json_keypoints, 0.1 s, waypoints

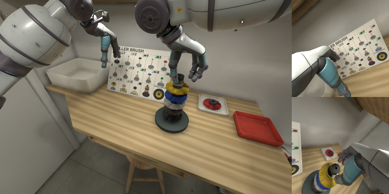R 689 -19 1035, 4 -7 -100, 47 -88 9, 49, tips 21 22 153, 34 92 155, 9 92 155. L 791 339 1039, 0 0 -100, -100 0 0, 119, tips 22 14 152, 30 -130 154, 6 -130 154. Camera 261 21 1249, 77 20 -60, 25 -97 0
{"right": {"points": [684.2, -10.5, 1154.4, 672.9, 11.0, 1031.9, 705.7, -49.8, 1037.8], "thumb": [20.6, 22.0, 153.3], "index": [34.0, 91.9, 154.6], "middle": [9.4, 91.8, 154.6]}, "left": {"points": [790.9, 339.2, 1158.7, 721.3, 339.3, 1038.7, 860.3, 339.3, 1038.6], "thumb": [21.5, 13.6, 151.9], "index": [29.9, -129.6, 153.6], "middle": [5.8, -130.1, 154.5]}}

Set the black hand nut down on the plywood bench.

{"right": {"points": [696.7, 10.3, 1152.4, 685.7, 31.9, 1030.2, 717.4, -27.5, 1035.5], "thumb": [21.1, 23.1, 153.1], "index": [33.9, 92.8, 154.6]}, "left": {"points": [789.8, 340.6, 1158.9, 720.3, 340.6, 1039.0, 859.3, 340.7, 1038.9]}}
